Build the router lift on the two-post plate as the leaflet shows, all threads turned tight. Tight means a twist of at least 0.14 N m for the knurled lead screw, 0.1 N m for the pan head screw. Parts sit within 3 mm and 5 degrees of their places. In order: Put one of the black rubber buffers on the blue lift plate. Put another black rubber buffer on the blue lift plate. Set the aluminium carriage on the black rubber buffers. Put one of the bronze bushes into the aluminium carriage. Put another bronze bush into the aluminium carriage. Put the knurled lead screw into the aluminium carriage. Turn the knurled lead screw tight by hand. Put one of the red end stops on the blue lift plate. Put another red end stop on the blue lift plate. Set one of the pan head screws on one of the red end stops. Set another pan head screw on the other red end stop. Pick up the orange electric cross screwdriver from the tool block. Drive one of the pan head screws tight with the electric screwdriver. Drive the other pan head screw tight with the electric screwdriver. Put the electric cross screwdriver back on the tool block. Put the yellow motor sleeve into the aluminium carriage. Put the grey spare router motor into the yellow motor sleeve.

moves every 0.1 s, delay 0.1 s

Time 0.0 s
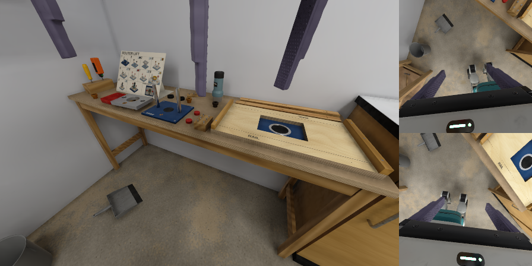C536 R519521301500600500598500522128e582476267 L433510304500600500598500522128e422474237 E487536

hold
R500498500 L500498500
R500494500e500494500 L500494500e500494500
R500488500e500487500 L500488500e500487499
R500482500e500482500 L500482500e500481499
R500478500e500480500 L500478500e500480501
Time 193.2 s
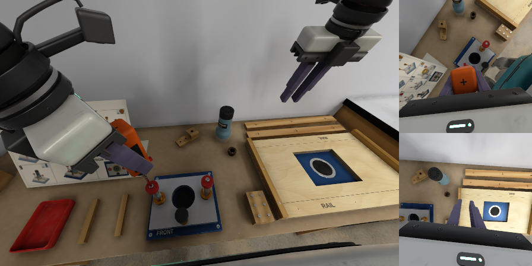C547 R568559334500598521600500501024e622515272 L471563284516596522578501438042e386502257 E494547

hold
hold
L501506499
hold
hold
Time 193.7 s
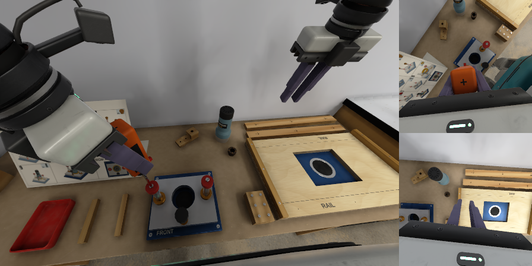C547 R568559334500598521600500501024e622515272 L471563284515596522579501439042e386502257 E494547

L501506500498503500500
hold
hold
L500496499499502500500
L502486499499500499500
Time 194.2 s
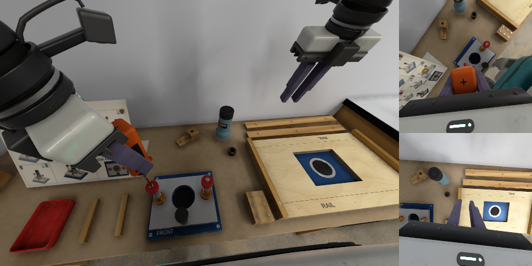C547 R568559334500598521600500501024e622515272 L471563284515596522579501439042e387502257 E494547

L513475500
L528467502499501500500
L539483503499501501500
L546494506e541480521
L548498506500501499500e543483519
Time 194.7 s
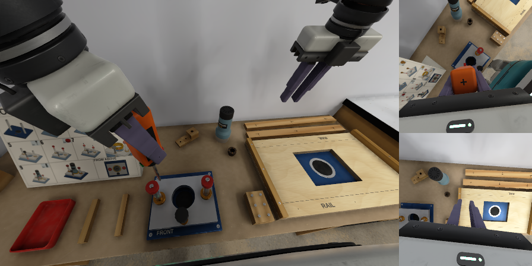C547 R568559334500598521600500501024e622515272 L481554285515597520579500438042e397495262 E494547

L548499505e543487517
L545505505500501499500e541492516
L539510505e535496514
L524514503e521501510
L509514501e507503505
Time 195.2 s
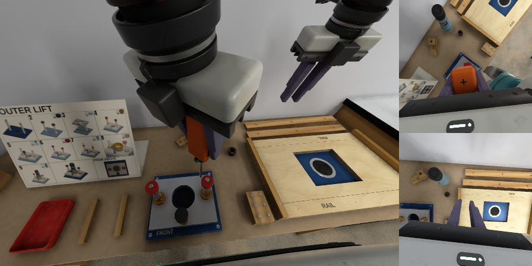C547 R568559334500598521600500501024e621515272 L506556287515597519578500437042e420489271 E494547

L501508500e499502502
L499502500500500499500e498501501
Le498500500
hold
hold
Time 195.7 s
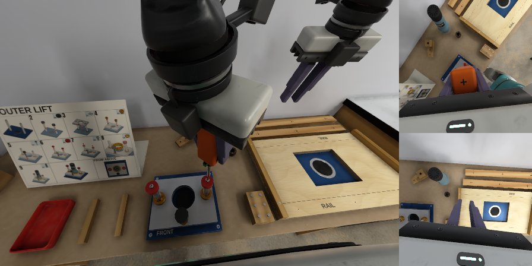C547 R568559334500598521600500501024e622515272 L508560288517597519578499437042e422490273 E494547

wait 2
L500500500
L500503501
L499506501
L499506501
L500506500
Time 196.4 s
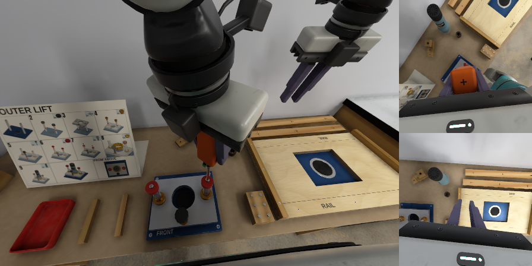C547 R568559334500598521600500501024e622515272 L508562288517597519578499437042e422490273 E494547

L500507499
hold
L499506500
L499505500
hold
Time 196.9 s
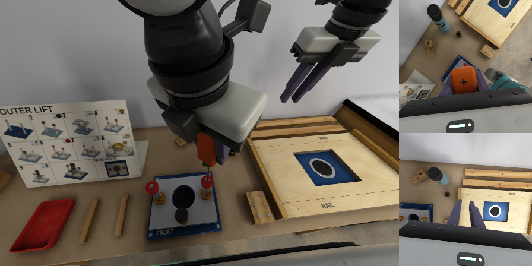C547 R568559334500598521600500501024e622515272 L508562288517597520578499437042e422490274 E494547

hold
hold
hold
L500505499
hold
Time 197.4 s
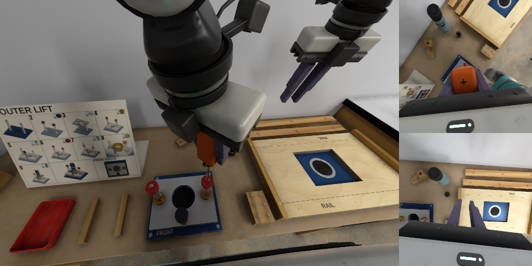C547 R568559334500598521600500501024e622515272 L508562288517597519578499437042e422490274 E494547

hold
hold
L499505500
hold
hold
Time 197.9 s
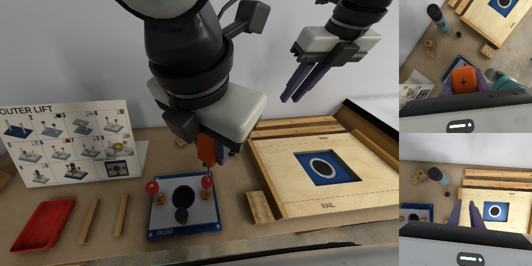C547 R568559334500598521600500501024e622515272 L508562288517597519578499437042e422490274 E494547

L500505499
hold
hold
hold
L499505500
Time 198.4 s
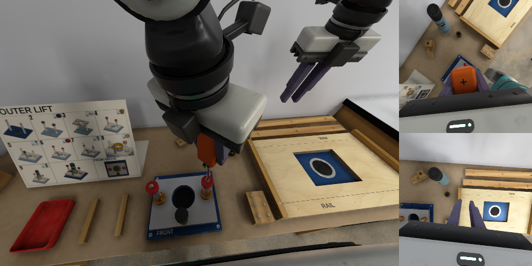C547 R568559334500598521600500501024e622515272 L508562288517597520578499437042e422490274 E494547

hold
hold
hold
hold
L500505499
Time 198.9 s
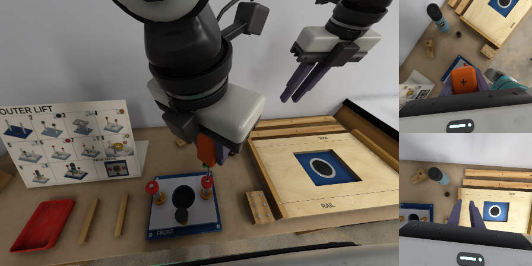C547 R568559334500598521600500501024e622515272 L508563288517597519578499437042e422491274 E494547

hold
hold
hold
hold
L499505500
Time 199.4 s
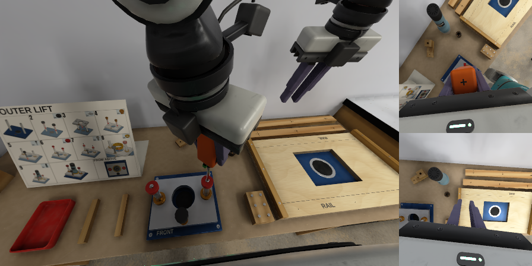C547 R568559334500598521600500501024e622515272 L508563288517597520578499437042e422490274 E494547

hold
hold
hold
hold
L500505499
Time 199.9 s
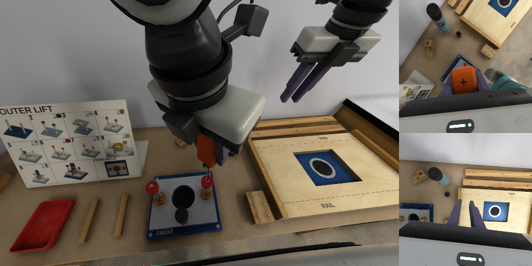C547 R568559334500598521600500501024e622515272 L508563288517597519578499437042e422491274 E494547

hold
hold
hold
L499505500
hold
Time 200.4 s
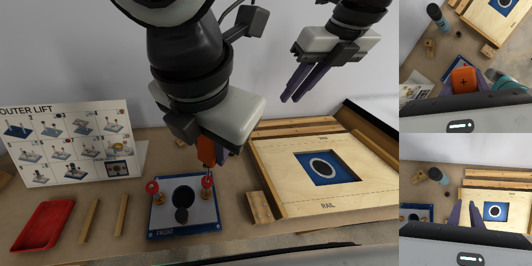C547 R568559334500598521600500501024e622515272 L508563288517597519578499437042e422491274 E494547

hold
hold
L500505499
hold
hold
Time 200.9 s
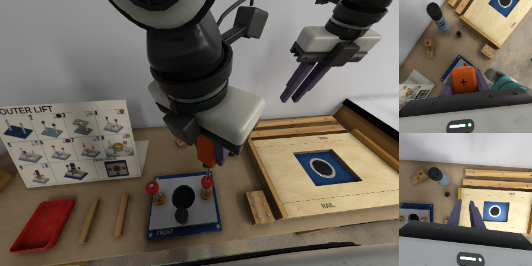C547 R568559334500598521600500501024e622515272 L508563288517597520578499438042e422491274 E494547

hold
hold
hold
hold
hold
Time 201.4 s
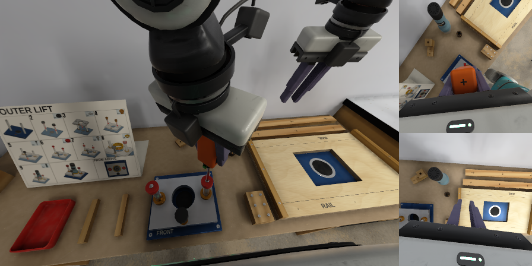C547 R568559334500598521600500501024e622515272 L508563288516597520579499439042e423490274 E494547

hold
L499506500
hold
hold
L500505499
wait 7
L499506500
hold
hold
hold
L500505499
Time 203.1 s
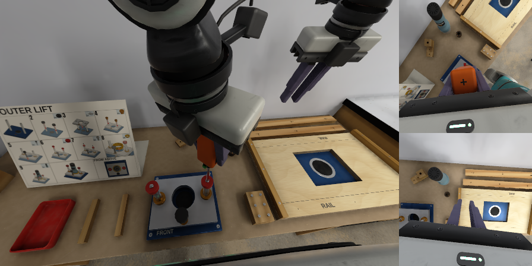C547 R568559334500598521600500501024e622515272 L508563288517597520579499438042e422491274 E494547

hold
hold
hold
hold
hold
hold
hold
hold
L500506499
hold
hold
L499505500
hold
hold
hold
hold
L500506499
hold
L500505499
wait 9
L500506500
hold
hold
L499503499
L499500499
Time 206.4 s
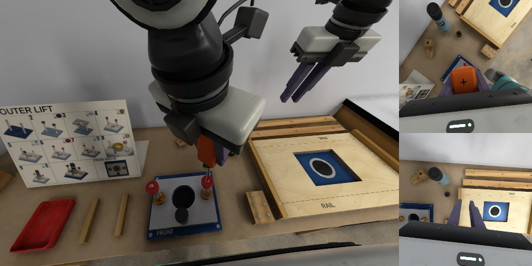C547 R568559334500598521600500501024e622515272 L508563289517597520578499438042e422491274 E494547

hold
L500499499
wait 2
L500501499
L500504499
L500506499
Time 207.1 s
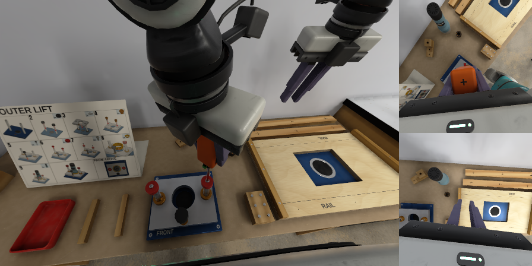C547 R568559334500598521600500501024e622515272 L508563288517597520578499438042e422491274 E494547

L499507499
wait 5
L500506500
hold
hold
hold
L499507499
hold
hold
hold
L500506500
hold
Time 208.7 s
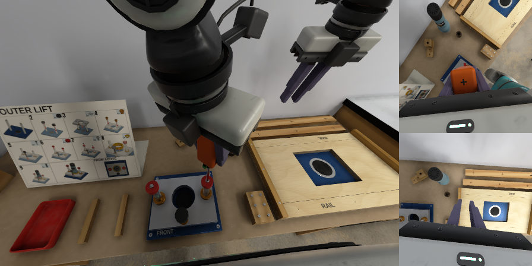C547 R568559334500598521600500501024e622515272 L508563288517597520578499438042e422491274 E494547

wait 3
L499503499
L499500499
L500496499
L500493499
hold
hold
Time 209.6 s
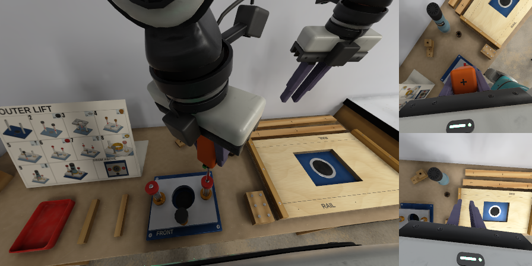C547 R568559334500598521600500501024e622515271 L508563288517597519578499438042e422491274 E494547

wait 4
L499494499
L499493499
L499491499
hold
hold
hold
L500494499500500501500
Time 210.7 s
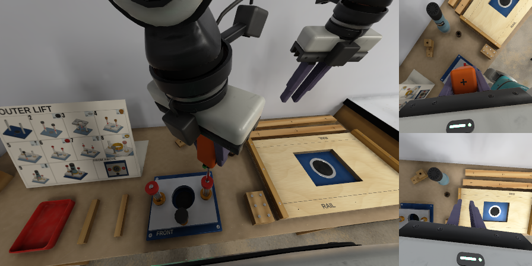C547 R568559334500598521600500501024e622515271 L508563288517597519578499438042e422491274 E494547

L500496499
L499497499500500500500
L498503498500499500500
hold
hold
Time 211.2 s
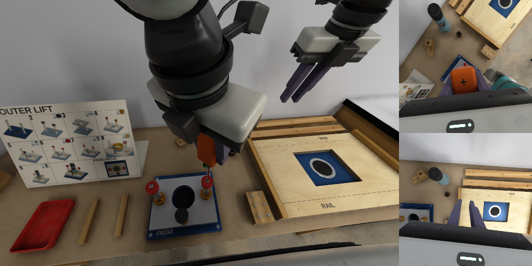C547 R568559334500598521600500501024e622515272 L508563288517597520579499438042e422491274 E494547

L500500499499499501500
hold
hold
hold
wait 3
L499502500
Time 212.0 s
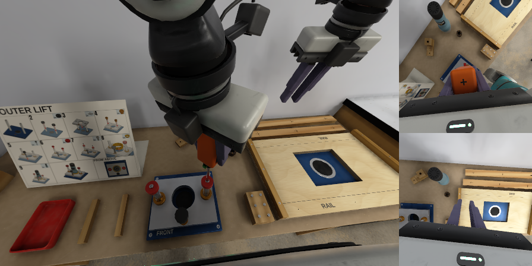C547 R568559334500598521600500501024e622515272 L508563288516597519579499439042e423491274 E494547

L499505500
L499506499500500500500
L500507499
hold
L500506499
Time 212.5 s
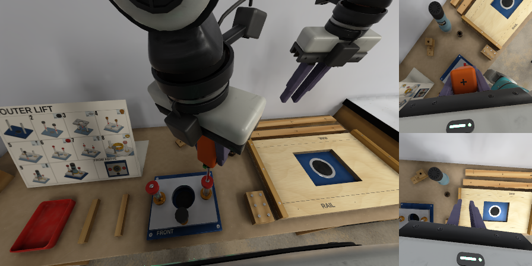C547 R568559334500598521600500501024e622515272 L508563289516597520581499441042e423491275 E494547

hold
hold
L500505499
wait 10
L500506499
hold
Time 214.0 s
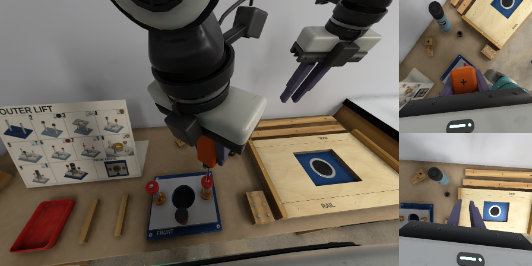C547 R568559334500598521600500501024e622515272 L508563288516597520580499440042e423491274 E494547

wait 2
L499495499499500500500
L496484500499498500500
L482476500499493501500
L466479500500488501500
L453491501501485500500e462498479
L446500503500483500500e457503477
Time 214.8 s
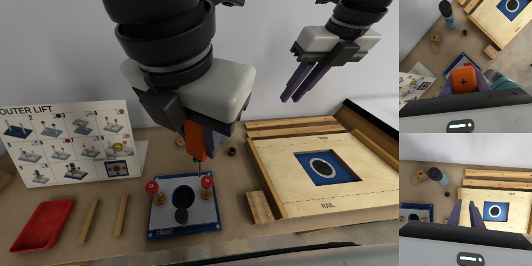C547 R568559334499598521600500501024e622515272 L498556289513597522587499451042e411489268 E494547

L444504502499482501500e458508477
L444505502500482501500e460511475
L444505502500482501500e461514474
L443505502500482501500e463516472
L443505502500482501500e465519471
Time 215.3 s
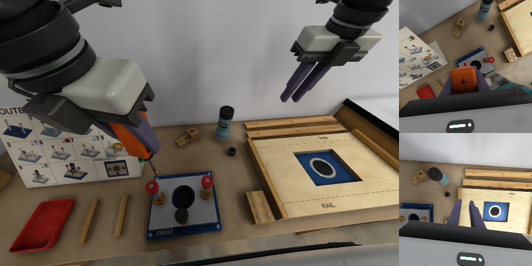C547 R568559334499598521600500501024e622515272 L470558290507597524598499479042e393494257 E494547

L444505502500482501500e468522471
L444505502499482501500e471523470
L443505502500482501500e474525470
L443505502500481501500e477526471
L443505502500481501500e481527472
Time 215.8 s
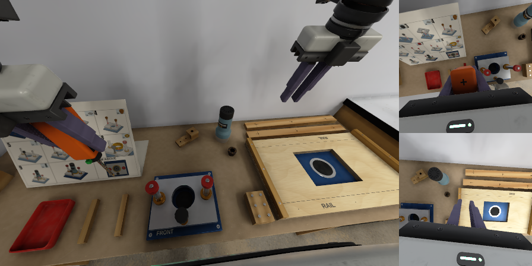C547 R568559334499598521600500501024e622515272 L436561291497597525599498517042e372510237 E494547

L443504502500482501500e484528473
L443504502500482501500e488526475
L443505502500482502500
L444504502500482502500
L444504501500482501500
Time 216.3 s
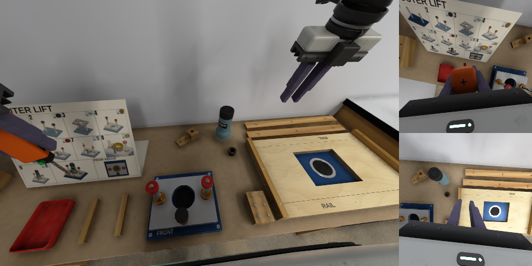C547 R568559334500598521600500501024e622515272 L409564292490597522589499546042e366523225 E494547

L443504501500481501500
L443505501500481501500
L443504502500482501500
L443504502500482502500
L444504502500482502500
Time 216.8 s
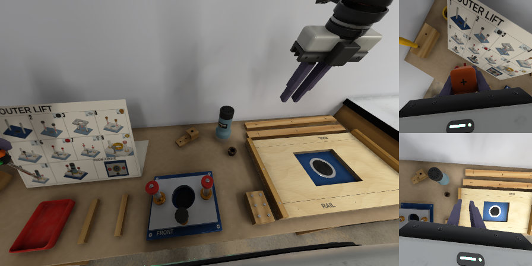C547 R568559334500598521600500501024e622515272 L378567292483597517568499573042e364533217 E494547

L444504502500482502500
L443504502500482501500
L443504502500482501500
L444503502501482502500
L445503502501482502500e502489510
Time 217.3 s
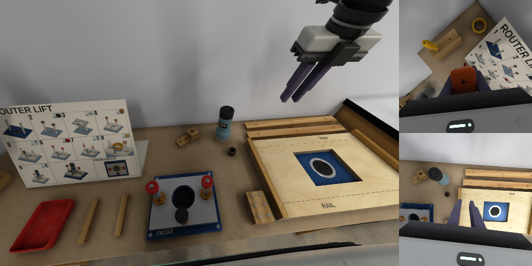C547 R568559334500598521600500501024e622515272 L347571292479597509539500592042e364534217 E494547

L444503502500482502500
L443502502500482502500
L445505502500482502500
L448508502501484502500
L455512502500486502500
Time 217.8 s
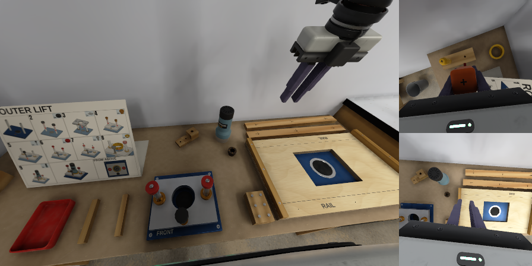C547 R568559334500598521600500501024e622515272 L317574292477597501505500600042e366527227 E494547

L472515502500491502500
L488514503
L496507502
hold
L501498501500500500500
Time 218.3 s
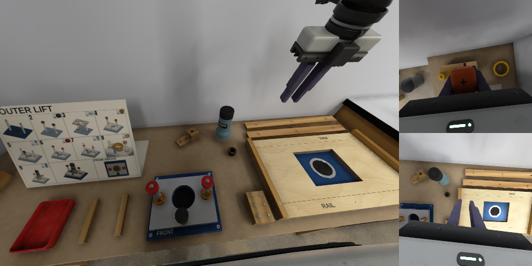C547 R568559334500598521600500501024e622515272 L304582293475597498492500600042e368527236 E494547

hold
hold
L500499500
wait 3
L501499500
L502499502
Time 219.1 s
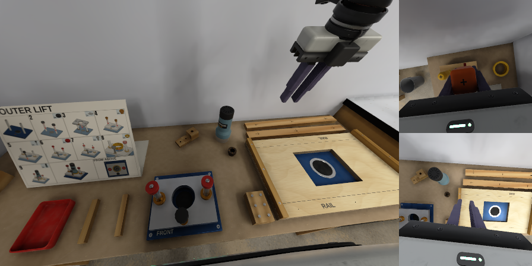C547 R568559334500598521600500501024e622515272 L304582293475597498492500600042e368527237 E494547

L503500502
L502502501
L501504500
L500505500
L500505500
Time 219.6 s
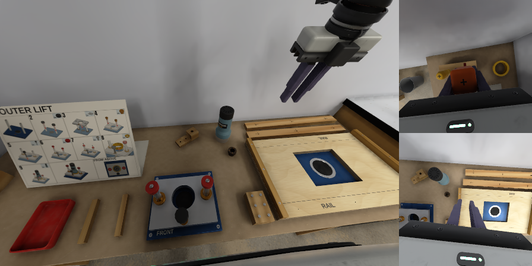C547 R568559334500598521600500501024e622515272 L305583294475597498492500600042e368527236 E494547

L500504500
L501504500
L501504499
L500503499
hold
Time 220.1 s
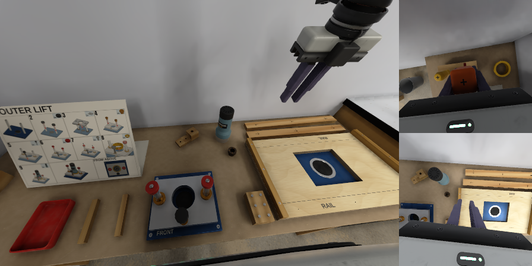C547 R568559334500598521600500501024e622515272 L305586293474597498492500600042e367528236 E494547

hold
hold
hold
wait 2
L502498501
hold
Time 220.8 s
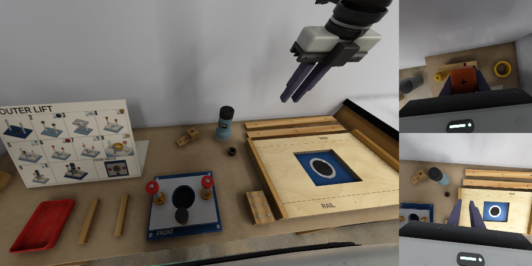C547 R568559334500598521600500501024e622515272 L305587293475597498492500600042e367528236 E494547

hold
L501498500
hold
L501500500
L501504500
L501510500e500500498
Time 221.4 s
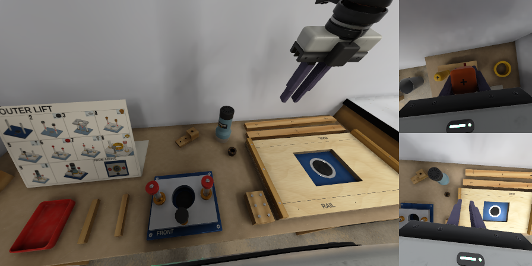C547 R568559334500598521600500501024e622515272 L305587294474597497492500600042e367528236 E494547

L501517500
L501520500
L501521500
L501517501
L501512501
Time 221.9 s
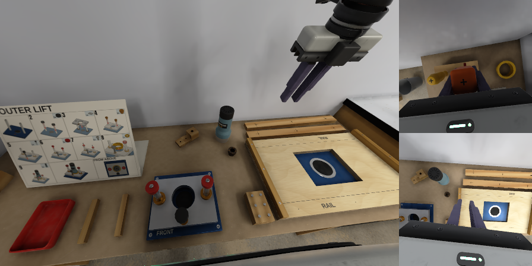C547 R568559334500598521600500501024e622515272 L305596293474597497492500600042e367530235 E494547

L501507501
L501502500501500499500
hold
hold
L501499501500500500518
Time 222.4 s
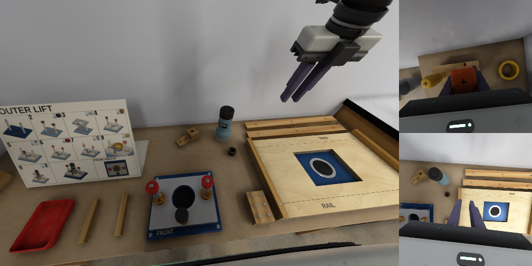C547 R568559334500598521600500501024e622515272 L305600293475597498492500600042e367532235 E494547

hold
hold
hold
hold
hold
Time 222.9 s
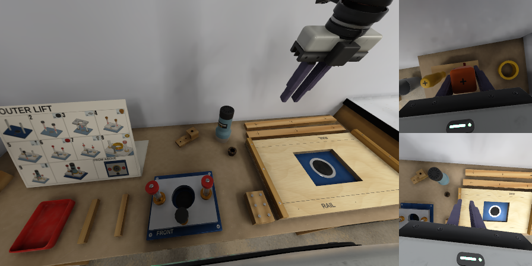C547 R568559334500598521600500501024e622515272 L305600294474597497492500600060e367532235 E494547

L500499499
L500489499
L500477499
L500465500
L500458500
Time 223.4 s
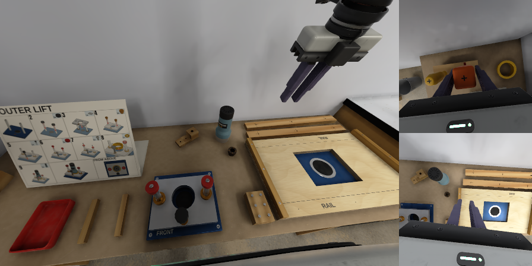C547 R568559334500598521600500501024e622515272 L305595294475597498492500600060e367530235 E494547

L500455500
L500456500e506481511
L500463500e507481510
L500471499
L500485499
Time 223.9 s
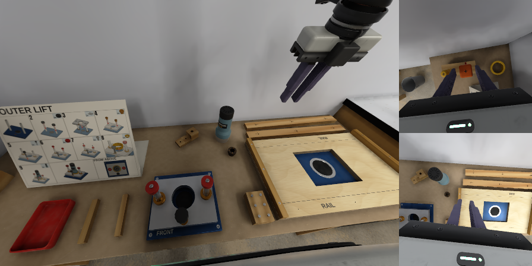C547 R568559334500598521600500501024e622515272 L305572294475597498492500600060e369522239 E494547

hold
L499500500
hold
hold
hold
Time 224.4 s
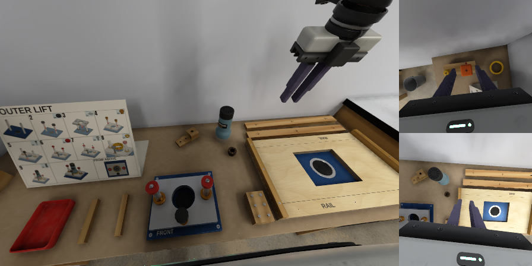C547 R568559334500598521600500501024e622515272 L305568293475597498492500600060e370520240 E494547

hold
L500501500
L499501500
L499501500
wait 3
L499500499
R501500500 L498500497500499500500 B500500497
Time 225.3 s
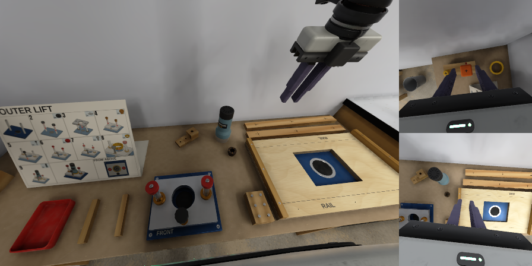C547 R568559334500598521600500501024e622515272 L305568294475597498492500600060e370520241 E494547

R503500499 L498500496 B500500494
R505500497500501500500 L498499495 B500500491
R505500497500502500500 L497499492500499500500 B500500489
R505500497 L496500488500498500500 B500500486
R505500497500501500500 L494501485500498500500 B500500484
